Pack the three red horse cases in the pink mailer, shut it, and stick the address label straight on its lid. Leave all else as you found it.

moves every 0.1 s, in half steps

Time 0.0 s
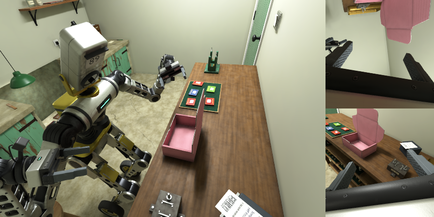C539 R436600321592524531538465414110e372658301 L505605428510513401593463504110e469663490

hold
R500496500 L500496500
R500486500e500486500 L500486500e500486500
R500474500e499474502 L500474500e498474499
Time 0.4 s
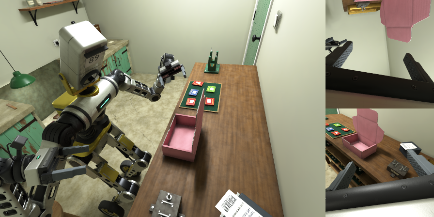C539 R436598321592524531538465414110e372657300 L505603428510513401593463504110e469662490

R500464500e499464502 L500462500e500462500
R500454500e499454496 L500454500e504456501
R500450500e501450492 L500450500e506452502
R500456500e501456496 L500456500e502458501
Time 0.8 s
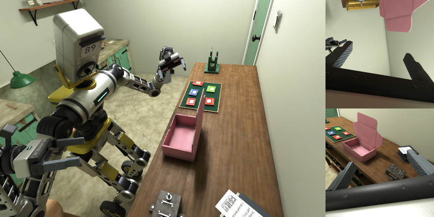C539 R436588321592524531538465414110e372647300 L505592428510513401593463504110e470652490

R500460500e500460500 L500462500e500462500
R500462500e500462500 L500462500e500462500
R500460500e500460500 L500460500e500460500
R500460500e500460500 L500460500e500460500
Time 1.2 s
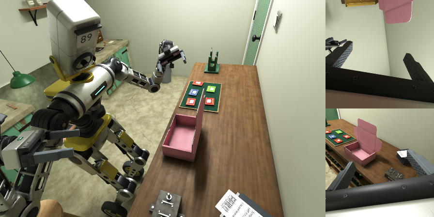C539 R436580321592524531538465414110e372638299 L505585428510513401593463504110e470643490

R500462500e500462500 L500462500e500462500
R500462500e500464500 L500462500e500462500
R500464500e501464503 L500464500e498462499
R500462500e501462503 L500462500e498462499
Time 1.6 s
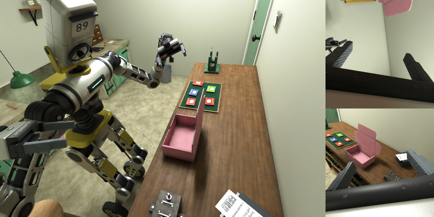C539 R436570321592524531538465414110e372629299 L505575428510513401593463504110e470634490

R500460500e499460502 L500460500e498460499
R500462500e499462504 L500462500e496462499
R500472500e501472511 L500472500e492468497
R500484500e501486509 L500484500e494482498
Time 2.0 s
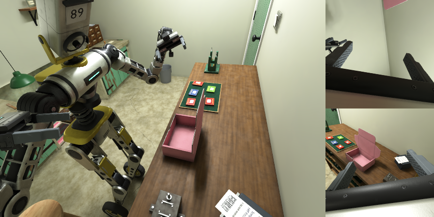C539 R436563321592524531538465414110e372621301 L505568428510513401593463504110e469626490

R500496500
hold
hold
hold
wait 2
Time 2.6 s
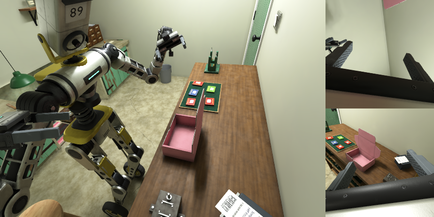C539 R436563321592524531538465414110e373621301 L505568428510513401593463504110e469625490

L499496497497502501500
L494490494494504504500e501498503
L487480487491506508500e502496507
L482472484486510510500e502494507
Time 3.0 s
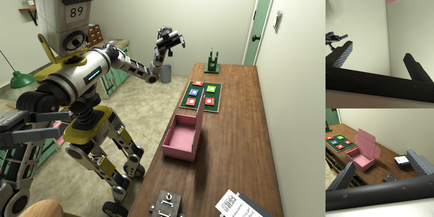C539 R436563321592524531538465414110e373621301 L503564426505508400594467503110e469625491

L479464480481512513500e502494507
L475458481479514518500e504494508
L470450482475518523500e503492509
L472442482472520528500e503490509
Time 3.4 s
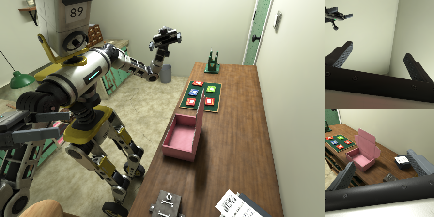C539 R436563321592524531538465414110e373621301 L497554422493490401598482495110e470623492

L473438485470522534500e503488511
L477436488469524542500e504488514
L484434492468526551500e504486514
L494432498468528557500e504486514
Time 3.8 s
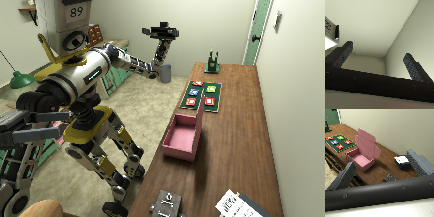C539 R436563321592524531538465414110e373621301 L492542419484467407597509480110e471620496

L510434501468528565500e503484516
L527442503470528572500e503484518
L546452503473528580500e503484518
L565468501475526587500e501484517
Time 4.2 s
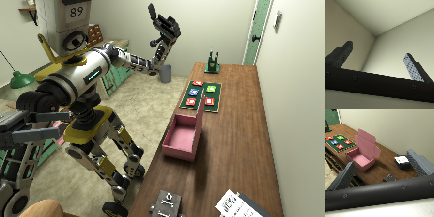C539 R436563321592524531538465414110e373621301 L500528420494438422567556451110e472616499

L583488498475522593500e498486518
L599512495479520596500e499482521
L609540490482516599500
L614568487486510605500
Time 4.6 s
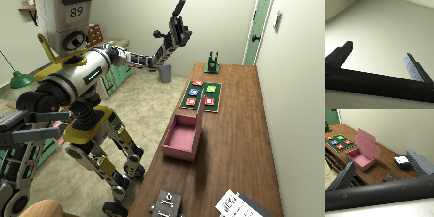C539 R436563321592524531538465414110e373621301 L522533418534437430506575434110e472612503

L609598488488506606500
L602626492490502606500
L588650496494496606500
L566666505499490603500
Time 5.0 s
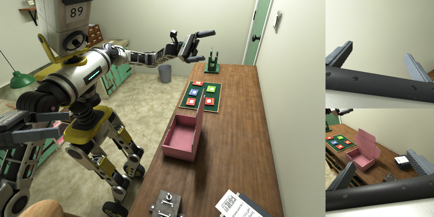C539 R436563321592524531538465414110e373621301 L543563416571477434451551430110e472607508

L542678514503484600500
L518682523506480595500e495484515
L499678535510478590500e496478518
L483662551515474583500e496478518
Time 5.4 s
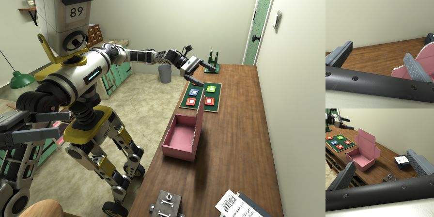C539 R436563320592524531538465414110e373621301 L547598421578529444438518423110e470604512

L472644565518472573500e494480517
L465624575520472566500e492482516
L458604577520474559500e492482516
L453586571519476551500e496480511
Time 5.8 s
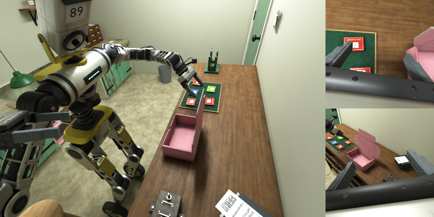C539 R436563321592524531538465414110e373621301 L538629439558575469454499411110e468599516

L453570566519478544500e496482511
L455554559516480539500
L459540547515484532500
L465530537511488525500
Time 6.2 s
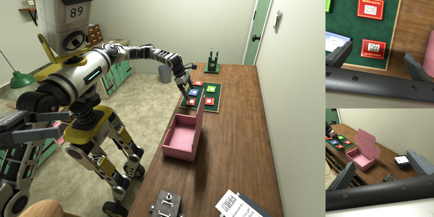C539 R436563321592524531538465414110e373621301 L529639450540590484466499406110e467597518

L473520529509490518500
L485510518506494513500
L496504507
hold
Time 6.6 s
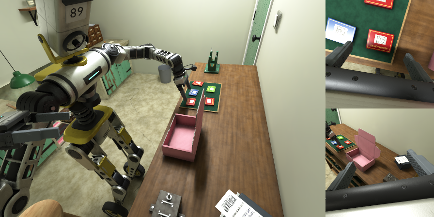C539 R436563321592524531538465414110e373621301 L525642454531594490471500404110e467596519

L498500499
hold
hold
L503506499
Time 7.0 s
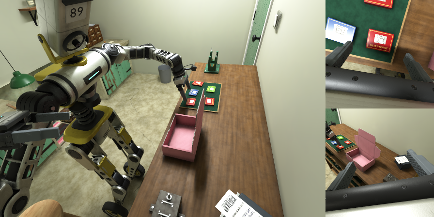C539 R436563321592524531538465414110e373621301 L525642454532594490470500404110e467596519

L505516497500500500491
L509528497
L514538496500498500482
L516544495
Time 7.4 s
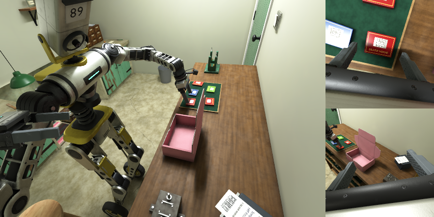C539 R436563321592524531538465414110e373621301 L527649453531595491471500404092e467599517

L516544495e506512489
L512534496
L508520496
L503512499
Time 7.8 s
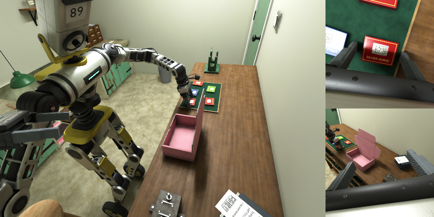C539 R436563321592524531538465414110e373621301 L530656452532594491471500404092e468601515

hold
hold
L500500500501500498460
L500500500500500500460
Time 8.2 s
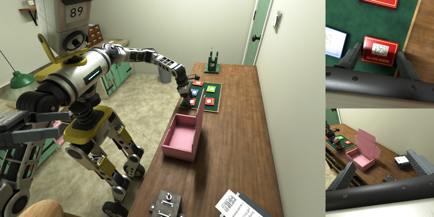C539 R436563321592524531538465414110e373621301 L530656452532594491471500404074e468602515

L500500500500500500460
L500500500500500500490
L500500500500500500490
L500500500500500500490
hold
L500500500
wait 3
L500486500
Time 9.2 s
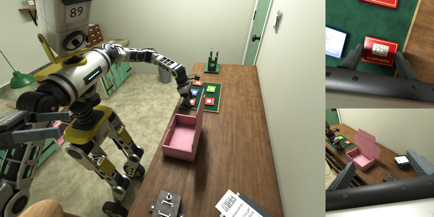C539 R436563321592524531538465414110e373621301 L530656452532594491471500404067e468602515

L499470496
L496448480500502500500
L492430460500504500500
L487426432500506500500
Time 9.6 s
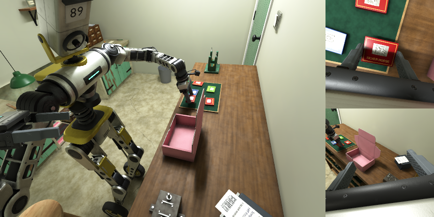C539 R436563321592524531538465414110e373621301 L529645448532594490470500405067e471600513

L482434410500506500500
L478448394500508500500
L477462385500510500500e554504413
L475474380500510500500e549504404
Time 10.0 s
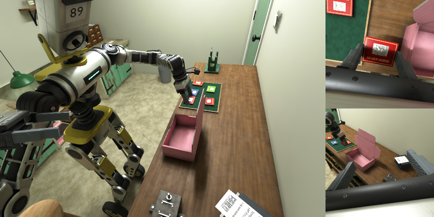C539 R436563321592524531538465414110e373621301 L525634428531594488465500406067e483601497

L473482379500508500500e542502398
L475490378500508500500
L475500380498510499500
L477514387498508499500
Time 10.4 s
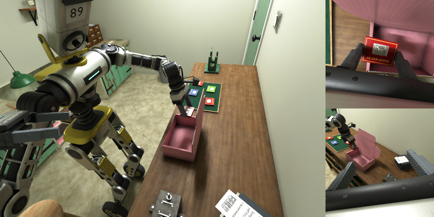C539 R436563320592524531538465414110e373621301 L518631398530594486458500409067e490602473

L480526401498506499500
L485528430498504499500
L490524459
L496514482500502500500
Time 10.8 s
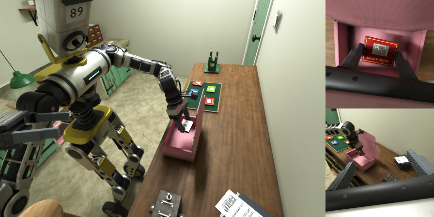C539 R436563320592524531538465414110e373621301 L515636382530594485455500411067e490604459

hold
hold
hold
hold
L500516500
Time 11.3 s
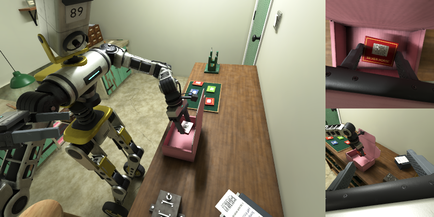C539 R436563321592524531538465414110e373621301 L515637381530594485454500411067e490604458

L500532500
L500554500
L502568501
L500568500e489522509
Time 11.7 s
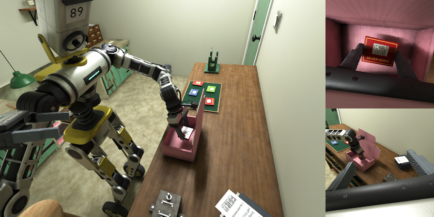C539 R436563321592524531538465414110e373621301 L515648381530594485454500411067e487609459

L500558500
L500540500
L498522499500500500518
L500508500
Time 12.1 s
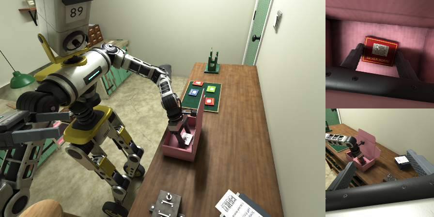C539 R436563321592524531538465414110e373621301 L515657381530594485455500411067e486612460

hold
hold
hold
hold
